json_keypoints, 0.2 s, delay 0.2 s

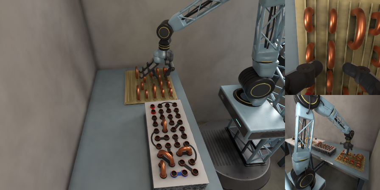R 546 -167 94, 6 1 -100, 100 1 6, 33, tips 0 -29 175, 30 125 157, 0 28 178, -30 125 157. Base. Camera 684 685 694, -1 -75 -66, -100 6 -5
{"arm": {"points": [538.6, -167.8, 214.1, 519.4, -166.9, 92.7, 572.5, -166.3, 96.0], "thumb": [0.0, -29.0, 175.3], "index": [30.3, 124.7, 157.0], "middle": [0.0, 27.5, 177.7], "ring": [-30.3, 124.6, 157.1]}, "base": [0.0, 0.0, 0.000]}

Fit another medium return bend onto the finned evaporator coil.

{"arm": {"points": [538.5, -168.8, 201.7, 519.6, -168.8, 80.3, 572.8, -168.2, 83.7], "thumb": [0.0, -29.1, 175.3], "index": [30.3, 124.7, 157.2], "middle": [0.0, 27.7, 177.7], "ring": [-30.3, 124.6, 157.3]}}
